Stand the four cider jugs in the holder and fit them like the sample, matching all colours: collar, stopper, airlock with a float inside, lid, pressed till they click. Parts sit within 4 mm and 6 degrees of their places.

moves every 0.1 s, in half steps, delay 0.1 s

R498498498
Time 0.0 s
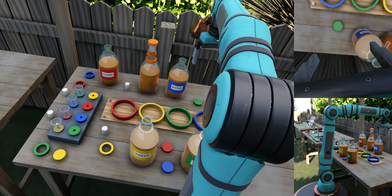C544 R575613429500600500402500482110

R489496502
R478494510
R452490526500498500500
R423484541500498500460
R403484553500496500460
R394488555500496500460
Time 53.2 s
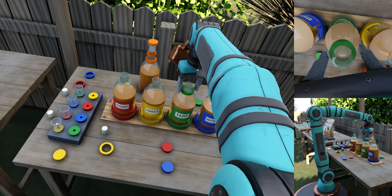C544 R551624394500600500402500479066

R480438510
R457434524
R434442538
R408464554
R390482565
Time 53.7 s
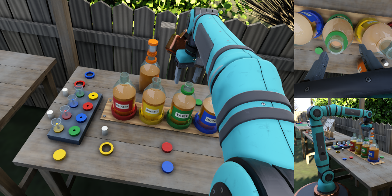C544 R545614399500600500402500479066

R379500571
R374510574500500502503
R372516576
R372518576
R372520576
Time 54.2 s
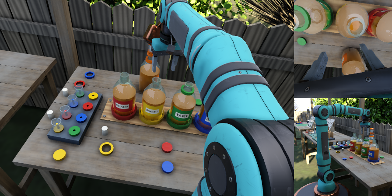C544 R521614413500600500402500479069

R372520576
R372526574
R374530574
R378542573
R381552569
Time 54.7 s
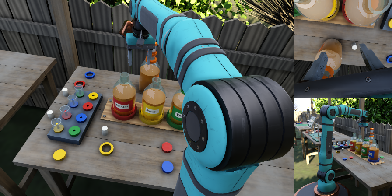C544 R497620428500600500402500479069

R385562568
R388570566
R390574565
R390576565
R392576565
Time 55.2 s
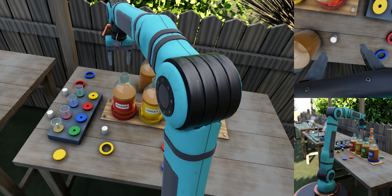C544 R474632442500600500402500479069

R392576565
R392576565
R390576565
R392576565
R392576565
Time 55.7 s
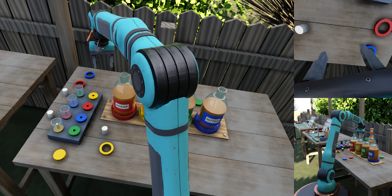C544 R453648455500600500402500479069

R403574559
R413570551
R436558537
R459544525
R477528514
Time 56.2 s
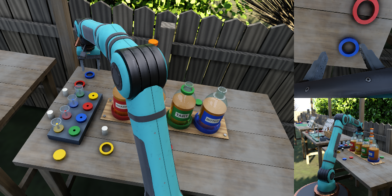C544 R435662465500600499402500479069

hold
hold
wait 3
R502496498
R504496499
R504494499
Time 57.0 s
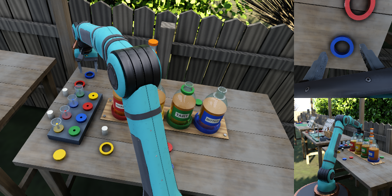C544 R433665467500600500402500479069

hold
hold
hold
R502518498
R502536498
R502542498
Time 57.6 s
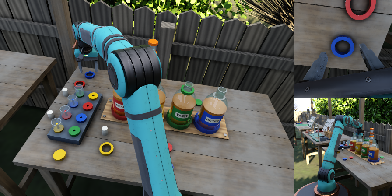C544 R434666467500600500402500479069

R502532498
R502516498
hold
hold
R502500498500498500479
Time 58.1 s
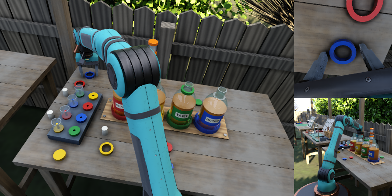C544 R434671467500600500402500479069

R502498498
hold
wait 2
R502496498500502500495
hold
hold
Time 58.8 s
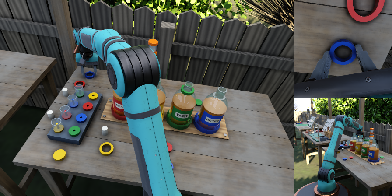C544 R434671467500600500402500478052

hold
R505486497
R509472494
R527448487
R545428476
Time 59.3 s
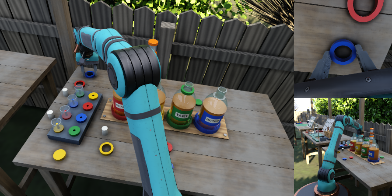C544 R435669466500600500402500479052

R570412464
R586406455
R599402449
R606402447
R608402445
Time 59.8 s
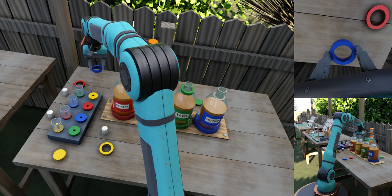C544 R451651458499600500402499479052

R610402443
R608402443
R608402443
R608402443
R608404443
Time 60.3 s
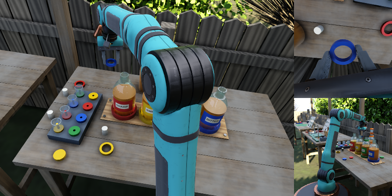C544 R472633447499600500402499479052

R611408441
R613414442
R619428439
R624444436
R631460433
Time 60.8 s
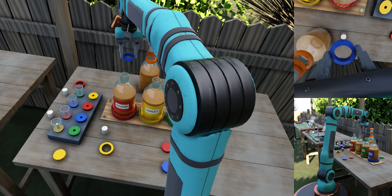C544 R494617436499600500402499479052

R633472429
R635482430
R636486428
R636488428
R636490428
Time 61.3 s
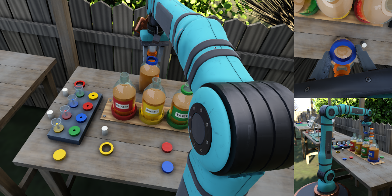C544 R520613423499600500402499479052

R636492428
R638494428
R637494430
R638494428
R636492428
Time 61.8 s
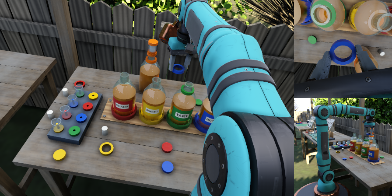C544 R547612409499600500402499479052

R636492428
R635492430
R635494430
R624500436
R608504443
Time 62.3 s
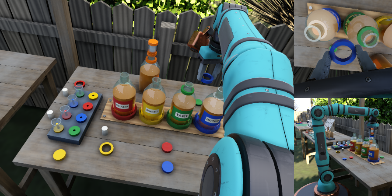C544 R570611397499600500402499479052

R581508458
R554510472
R530508483
hold
hold
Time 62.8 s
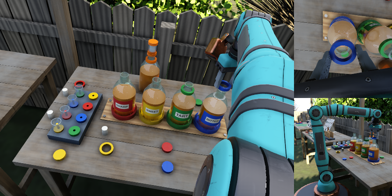C544 R584613390500600500402499479052

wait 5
R496498497
hold
hold
hold
hold
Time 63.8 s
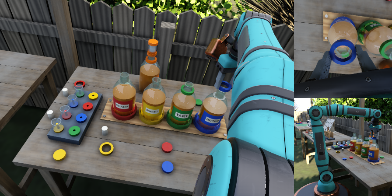C544 R584614390500600500402500479052

R498506498
R498512498
R498518498
R498520498
R498526498
R500534498
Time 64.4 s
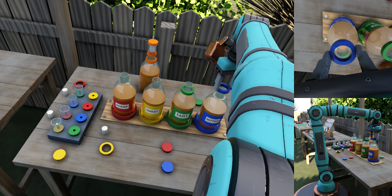C544 R584617390500600500402500479052

R500538498
R500540498
R498532498
R498524498
hold
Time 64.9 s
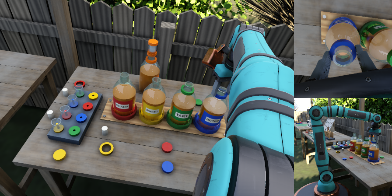C544 R584624390500600500402500479052

hold
hold
hold
R500498498500498500514
hold
hold
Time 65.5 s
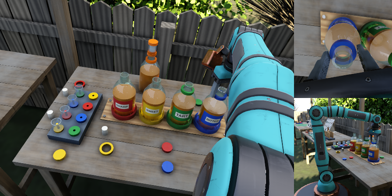C544 R584625390500600500402500478066

R498498498
R498492498
R498478498
R493458497
R483438493
R464432487
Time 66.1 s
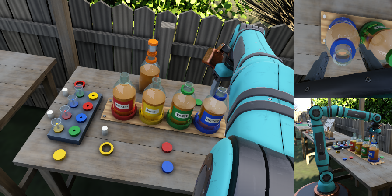C544 R583620389500600499402500478066

R437438476502498500500
R409460467502496500500
R388490457500494500500
R374518454500494500500
R371540451500494500500
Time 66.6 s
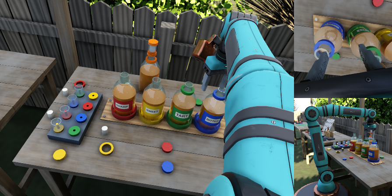C544 R566614384500600500403500476066

R369552451500494500503
R369558451500494502500
R369562451500494502500
R369564451
R371564451500494502500
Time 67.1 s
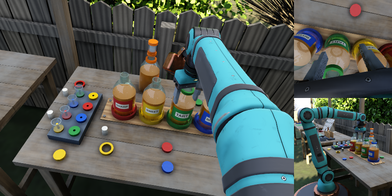C544 R541625375501600500404501472069

R371566451502494502500
R372566454502494502500
R370568453500494502500
R372568454500494502500
R373570452500494502500
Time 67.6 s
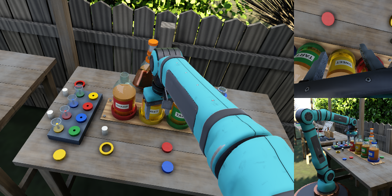C544 R516638366501600500405501468069

R373570452500494502500
R373570452
R373570452500494502500
R373570452500494502500
R378570455500494502500
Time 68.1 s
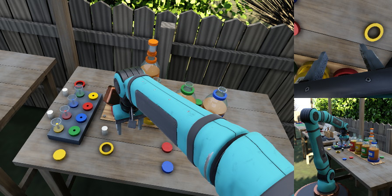C544 R491652357501600500407501464069

R392568459
R414562468500496502500
R439550476
R464534485
R481520492
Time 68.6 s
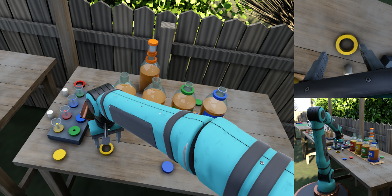C544 R475663351501600500408501462069

hold
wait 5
R502498500
hold
hold
hold
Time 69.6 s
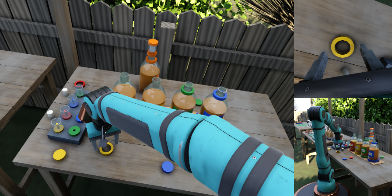C544 R474665351500600500408500462069

R502518498
R502536498
R500542498
R500534498
R500520498
